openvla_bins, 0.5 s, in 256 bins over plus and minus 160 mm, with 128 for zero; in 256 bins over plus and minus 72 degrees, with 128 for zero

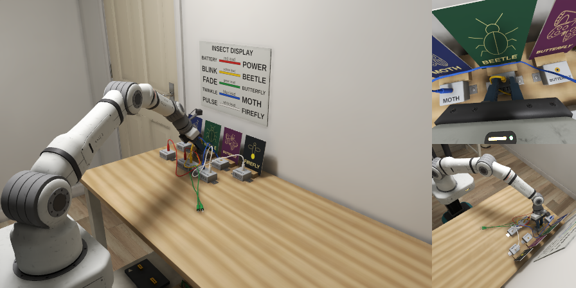R -70 16 1550, 45 66 60, 57 30 -77, 23. Base. Camera 1465, -1 -93 -37

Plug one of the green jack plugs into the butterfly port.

111 97 92 125 123 131 128 128 128 128
